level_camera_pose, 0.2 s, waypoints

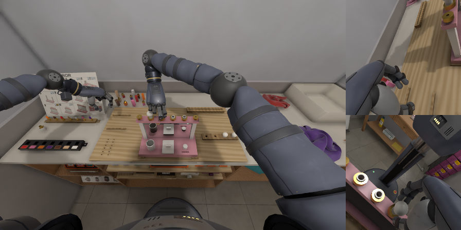R -52 387 365, -1 100 0, 18 0 -98, 31, tips 15 24 125, 24 69 125, 6 69 125, -10 40 66, -21 39 60. L -356 421 435, 0 100 1, -77 0 -64, 35, tips 16 -22 124, 23 -72 125, 6 -72 125, -10 -40 66, -21 -39 59. Base. Head 0 48. Camera 1455, 0 74 67, 100 0 0
R487597341499600500518500402031t500500500i500500500m500500500r500500500l500500500 L411605359500600501423500436035t500500500i500500500m500500500r500500500l500500500 B500500500 E500500

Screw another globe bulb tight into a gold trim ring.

R487597341500600500518500402030m500499500r500500499l501500499 Lm500501500r500500499
